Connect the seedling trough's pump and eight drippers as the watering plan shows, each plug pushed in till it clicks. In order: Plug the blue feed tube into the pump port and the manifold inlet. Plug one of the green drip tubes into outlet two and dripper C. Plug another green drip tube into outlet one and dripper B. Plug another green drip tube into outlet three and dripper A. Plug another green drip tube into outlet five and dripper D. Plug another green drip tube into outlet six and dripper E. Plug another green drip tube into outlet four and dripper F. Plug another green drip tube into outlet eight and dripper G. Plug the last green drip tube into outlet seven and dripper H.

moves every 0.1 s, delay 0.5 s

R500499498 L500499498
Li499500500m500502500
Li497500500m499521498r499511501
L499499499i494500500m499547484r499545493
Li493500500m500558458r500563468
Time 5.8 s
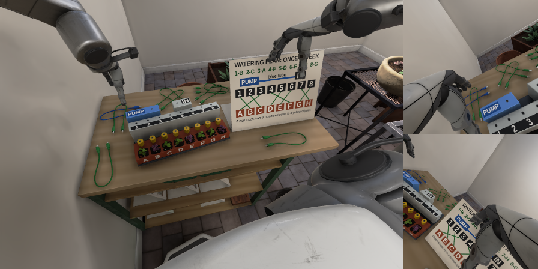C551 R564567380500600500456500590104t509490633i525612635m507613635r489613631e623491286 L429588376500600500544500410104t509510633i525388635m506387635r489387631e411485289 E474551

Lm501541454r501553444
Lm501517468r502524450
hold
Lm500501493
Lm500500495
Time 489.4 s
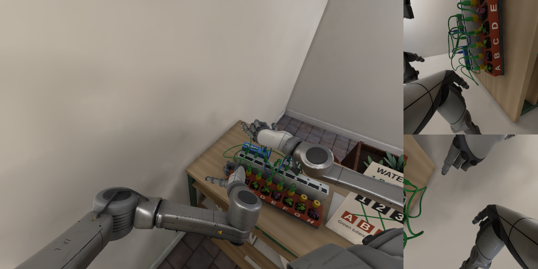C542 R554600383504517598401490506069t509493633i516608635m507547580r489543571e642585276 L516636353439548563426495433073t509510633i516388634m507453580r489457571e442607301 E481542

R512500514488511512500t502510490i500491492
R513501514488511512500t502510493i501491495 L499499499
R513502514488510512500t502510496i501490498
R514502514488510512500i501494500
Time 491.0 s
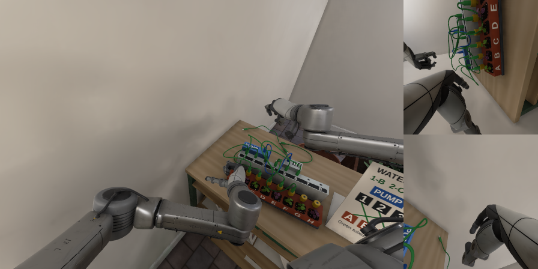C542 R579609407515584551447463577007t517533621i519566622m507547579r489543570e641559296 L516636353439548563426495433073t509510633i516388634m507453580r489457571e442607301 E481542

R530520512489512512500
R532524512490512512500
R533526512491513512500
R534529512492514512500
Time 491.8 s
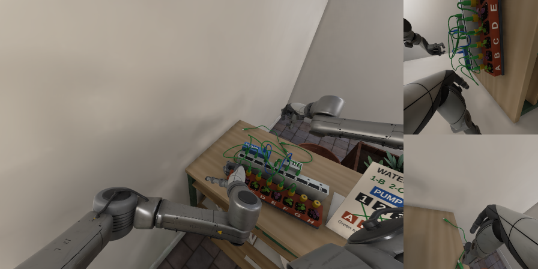C542 R602625418494598519486480597012t516531622i518571624m507547580r489543571e638555302 L516636353439548563426495433073t509510633i516388634m507453580r489457571e442607301 E481542

R526544512498514511500
R520542510499512509500
R513537508500510507500
R506531505500507505500
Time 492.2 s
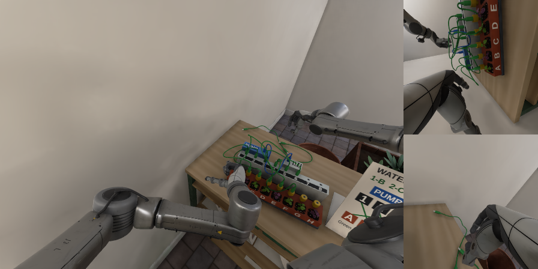C542 R616640423478597511508490599012t516531622i518571624m507547580r489543571e635562308 L516636353439548563426495433073t509510633i516388634m507453580r489457571e441607301 E481542

R501524502499505503500
R499513499
R499504498
hold
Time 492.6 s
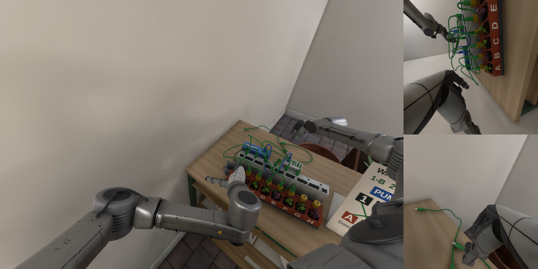C542 R625657428465593513527496596012t516531622i518571624m507547580r489543571e627575315 L516636353439548563426495433073t509510633i516388634m507453580r489457571e441607300 E481542

hold
hold
hold
R498497498
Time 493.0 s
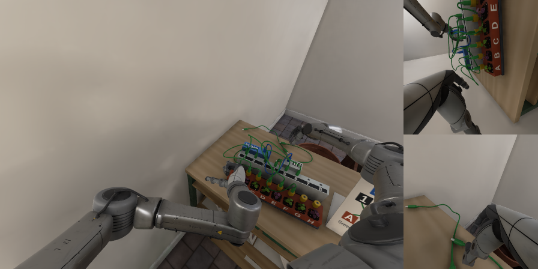C542 R626666430461591514532499595012t516531622i518571624m507547580r489543571e620585319 L516636353439548563426495433073t509510633i516388634m507453580r489457571e441607300 E481542

R497496498
hold
hold
hold
hold
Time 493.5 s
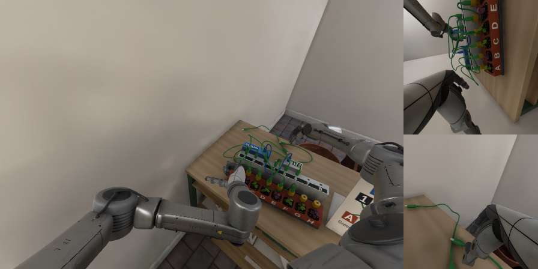C542 R626666430462591514532499595012t516531622i518571624m507547580r489543571e620585319 L516636353439548563426495433073t509510633i516388634m507453580r489457571e441607300 E481542

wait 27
R491503500
R483510502
R482517502
R487519501500501500500
R494516499
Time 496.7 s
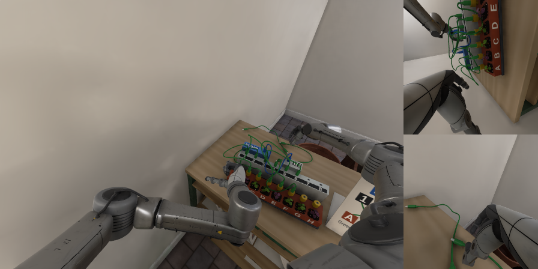C542 R626666430462591514532499595012t516531622i518571624m507547580r489543571e620584319 L516636353439548563426495433073t509510633i516388634m507453580r489457571e441607300 E481542

R497512498
hold
R498501497
hold
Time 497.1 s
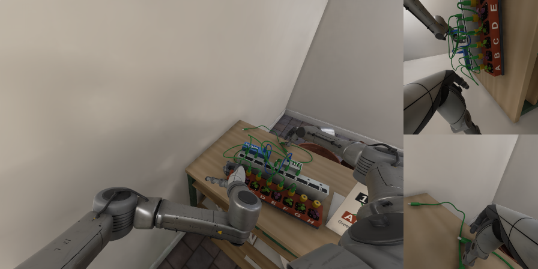C542 R621671431462591514532499595012t516531622i518571624m507547580r489543571e617587321 L516636353439548563426495433073t509510633i516388634m507453580r489457571e442607300 E481542

hold
Rt500500501
Ri500499500
R498500497t501504500i501496500
